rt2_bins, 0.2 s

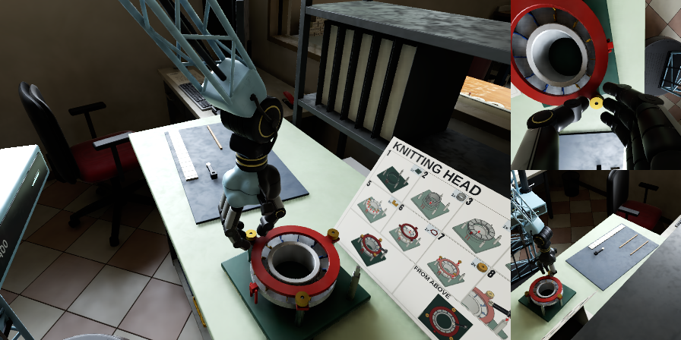R 609 -31 122, -1 0 -100, -100 2 1, 23, tips 0 -24 176, 30 20 178, 0 22 179, -30 20 178. Base. Camera 476 -516 632, 23 79 -57, 96 -28 0

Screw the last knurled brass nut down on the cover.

0 128 128 128 128 128 128 243 128 130 126 128 127 127 128 128 127 128 128 127 128 128 128
